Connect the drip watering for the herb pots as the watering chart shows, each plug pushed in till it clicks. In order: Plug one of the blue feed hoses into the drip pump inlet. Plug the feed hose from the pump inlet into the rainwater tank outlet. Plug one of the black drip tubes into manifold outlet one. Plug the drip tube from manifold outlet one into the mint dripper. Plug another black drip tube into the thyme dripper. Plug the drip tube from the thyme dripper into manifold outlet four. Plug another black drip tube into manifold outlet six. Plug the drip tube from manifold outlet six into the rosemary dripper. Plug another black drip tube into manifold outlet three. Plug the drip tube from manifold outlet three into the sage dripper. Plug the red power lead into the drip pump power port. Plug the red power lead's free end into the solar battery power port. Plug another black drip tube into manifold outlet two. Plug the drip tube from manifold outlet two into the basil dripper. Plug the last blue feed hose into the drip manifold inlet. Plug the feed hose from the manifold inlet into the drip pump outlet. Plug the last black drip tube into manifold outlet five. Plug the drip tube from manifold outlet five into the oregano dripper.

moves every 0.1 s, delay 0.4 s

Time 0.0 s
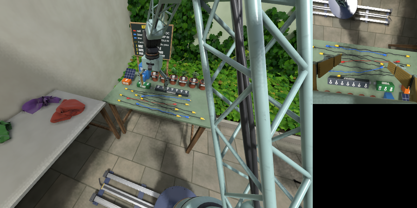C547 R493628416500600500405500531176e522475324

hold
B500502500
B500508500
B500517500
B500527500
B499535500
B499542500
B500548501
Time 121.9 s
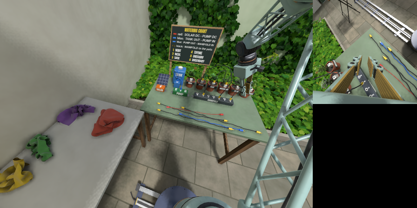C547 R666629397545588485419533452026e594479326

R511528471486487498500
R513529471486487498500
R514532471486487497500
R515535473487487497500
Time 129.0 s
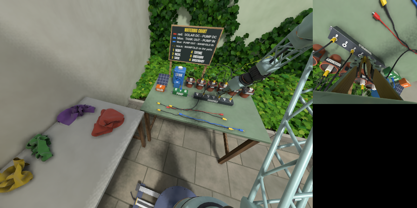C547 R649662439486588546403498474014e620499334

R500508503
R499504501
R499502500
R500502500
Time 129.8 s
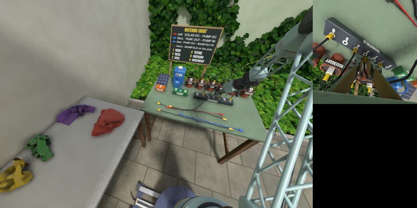C547 R650672446489584553402500479014e622507340

R500503501
R500506501
R500508501
R500508500
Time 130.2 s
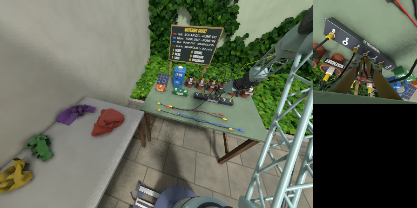C547 R650672446489584553402500479014e622507340

R500508500
R500508500
R500509500
R501509500
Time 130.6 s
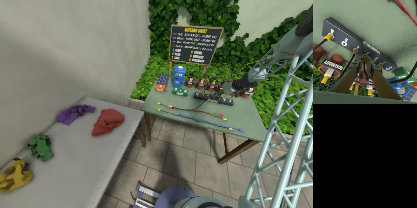C547 R650675447489584553402500479014e623509341

R500509500
R500508500
R500506500
hold
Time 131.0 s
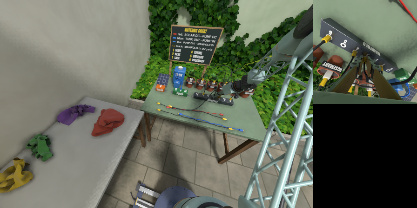C547 R650677447489584553402500479014e624511342

hold
R500504500
R500501500499500500514
R500501500499500500511
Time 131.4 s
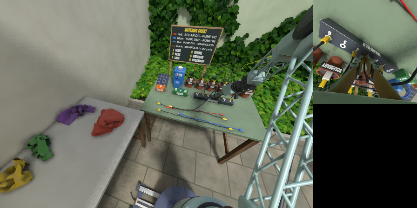C547 R650677447488584553402500479014e624512342

hold
hold
hold
hold
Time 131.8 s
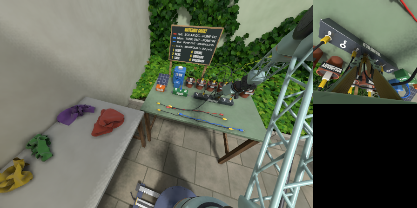C547 R650678447488584553402500479020e624511342

hold
hold
hold
R501488494
R502476488
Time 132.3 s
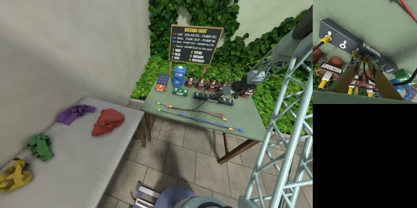C547 R650678447488584553402500479026e624512342

R500468483497505503500
R496471482494510507500
R489472481492512509500
R483475480491513510500
R477482482490514511500
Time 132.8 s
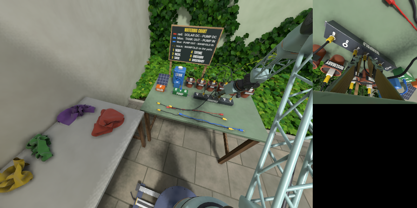C547 R650669442489584552402498482026e622504337

R474486484490514511500
R472489486490513510500
R471490487491513510500
R472492488491513511500
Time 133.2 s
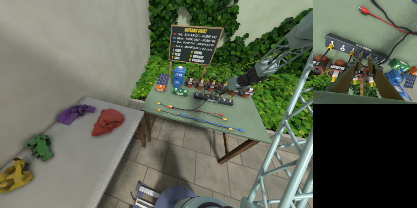C547 R644658434487588546401484503026e616494331

R472491489491513511500
R473492490491513511500
R473492490491513511500
R474492490491513511500
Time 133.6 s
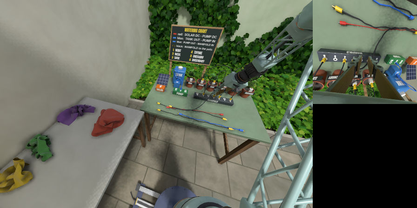C547 R632654429482591538408471526026e610488328

R474493490491513511500
R474494490491513511500
R474494491491513511500
R474494492491513511500
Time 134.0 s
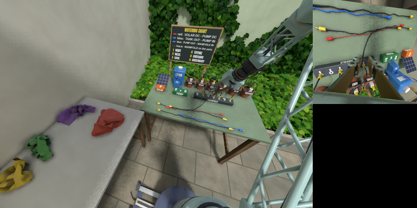C547 R622650425477592533418463545026e606485327

R474495492491514511500
R474496493491514511500
R474498493492513511500
R475499494492513511500
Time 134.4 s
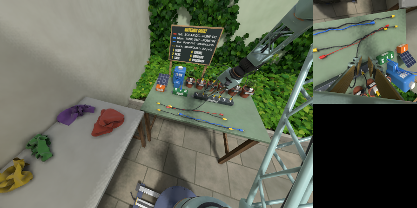C547 R609647420468591526438459567026e602483327

R475501494492513511500
R474503494492513511500
R473504495492513511500
R474505496492513511500
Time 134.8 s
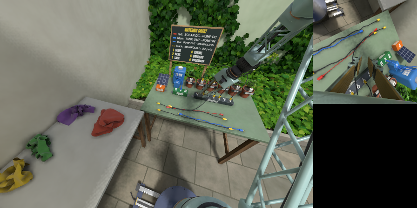C547 R598646417460589523460461583026e599482327

R474508496492514511500
R474510496492514511500
R474511497492513511500
R474513498492513511500
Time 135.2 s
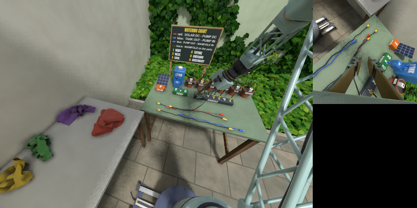C547 R587647415452585521484468593026e598483329

R474514498493514511500
R474516498493514511500
R474518498493514511500
R475522499493513510500
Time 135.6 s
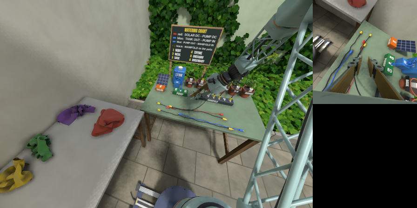C547 R577651414445581522505477597026e597486332

R477525499493513510500
R484525501495509507500
R491522501498504504500
R495515501
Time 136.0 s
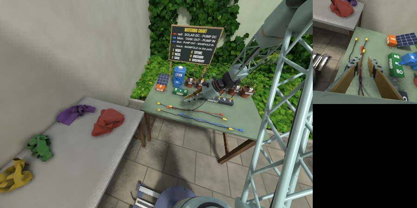C547 R564660413438574526531493595026e597493340

R498510501
R499504500
R500502500
hold
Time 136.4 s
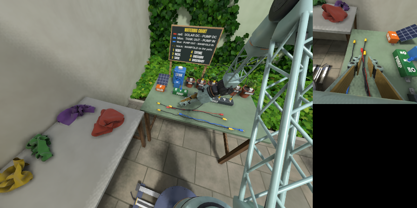C547 R559669414435571528539500592026e597500345

hold
hold
R509496500500496496506
R520493500499492493500
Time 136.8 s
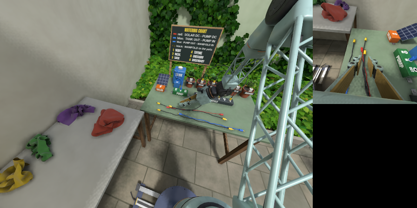C547 R558671414435571528539500592026e598502347

R527490501499489490500
R529491502499487487500
R529492501499486486500
R529493502499486486500
R529496502499486485500
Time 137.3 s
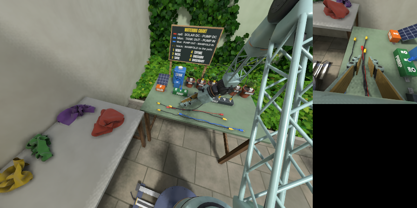C547 R563669414437574524534498594032e598500346

R528498502498485485500
R527501502498485485500
R528504502499486485500
R529505501499486485500
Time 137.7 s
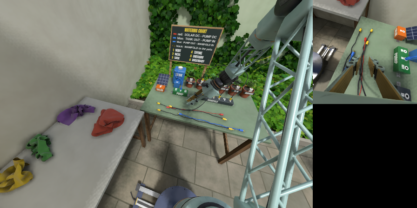C547 R577665414449585511511494599032e596495342

R529507502499486486500
R525507502499489487500
R521506501499491489500
R514503501500494492500
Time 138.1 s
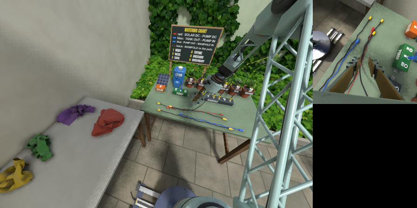C547 R589666415466594501488495599032e593496343

R508503501500497495500
R504501500
R503501500500499498500
hold
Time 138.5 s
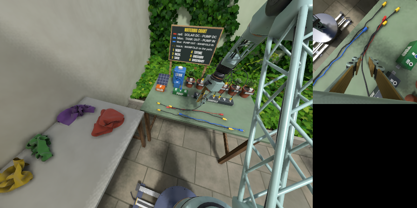C547 R599668416480598496472499596032e592497345

hold
hold
R496507497500502500494
R491516495500503500500
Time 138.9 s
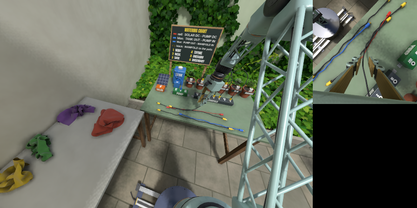C547 R600669416483598495470500595032e591497345

R488524493500504500500
R489527493500505500500
R493524494500505500500
R497519498
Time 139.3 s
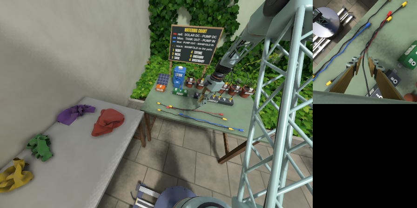C547 R599671415483598495472500596032e590498346

R499511500
R499507500
R500504499
hold
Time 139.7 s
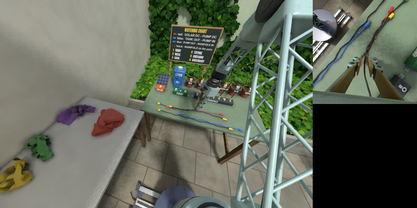C547 R595681412483598496478500598026e590503350

R500500500
R500500500500500500474
R500500500
hold
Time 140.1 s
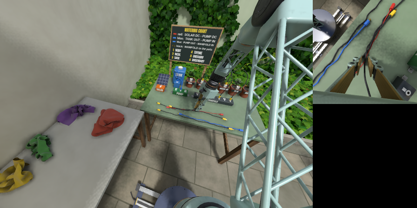C547 R595684412483598496478500598026e590504351

hold
hold
hold
hold
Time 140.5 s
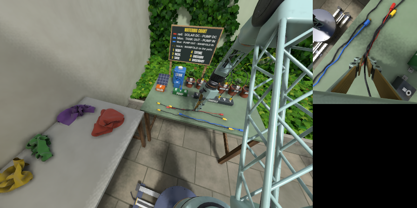C547 R595684412483598496478500598005e590504351

hold
R506495495500501501500
R514490489500502502500
R524481482500504505500
R532475477499505508500
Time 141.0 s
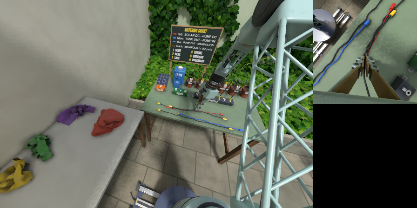C547 R595684412483598496478500598005e590504351

R538470475498505510500
R539469477498506511500
R537466481498506511500
R535462486498506510500
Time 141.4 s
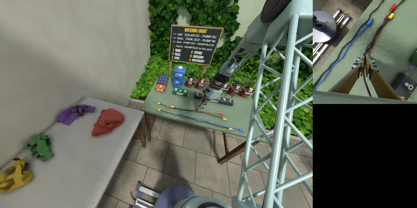C547 R603678406479598498483499598005e599498343

R528457496498506510500
R519452505498506511500
R510451512498506510500
R505454516498505509500
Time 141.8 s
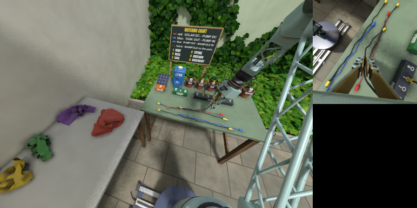C547 R619664397465594500492497600005e614493331

R502465514499503507500
R501478510500502506500
R500488506
R500492504
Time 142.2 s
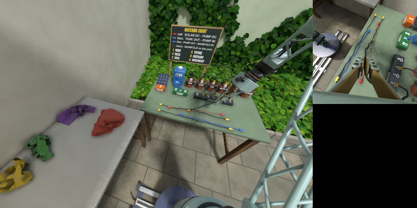C547 R626644400453588501502499600005e618490325

R499496502500501501500
hold
hold
hold
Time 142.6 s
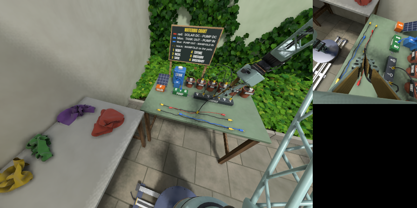C547 R626635403448585502504500600005e619490324

hold
hold
hold
hold
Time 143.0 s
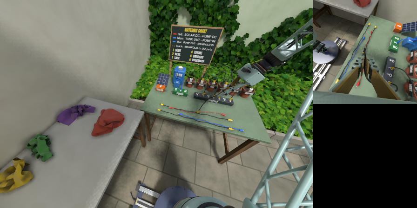C547 R626634404447585502505500600005e619490324

hold
hold
hold
hold
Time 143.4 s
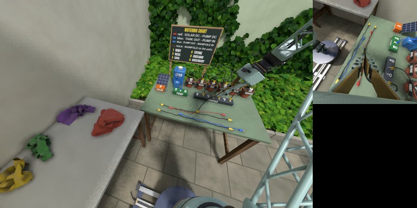C547 R626634404447585502505500600005e619490324

hold
hold
hold
hold
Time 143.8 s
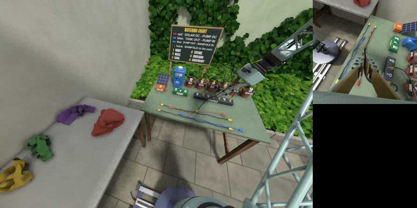C547 R626634404447585502505500600005e619490324

hold
R496497505
R491494511
R485491518
R480489523500501499500
